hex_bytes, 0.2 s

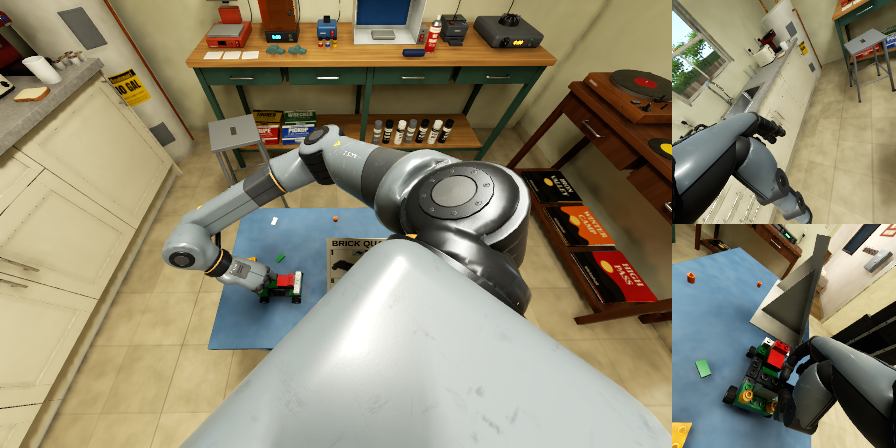R -209 613 198, -5 100 -1, 98 5 -21, 3, tips 17 32 107, 25 57 109, 6 45 64, -14 42 57. L -602 306 -146, -1 100 1, 72 1 -69, 96, tips 17 13 122, 29 -106 123, 6 -107 125, -18 -107 121. Base. Head -46 58. Camera 719, 0 85 53, 100 0 0

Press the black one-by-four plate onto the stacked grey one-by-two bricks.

7FF80381C8177F5800FFF800800800800800800800800800800800800800800800800800800000800800800800800800800800800800800800800800800800800
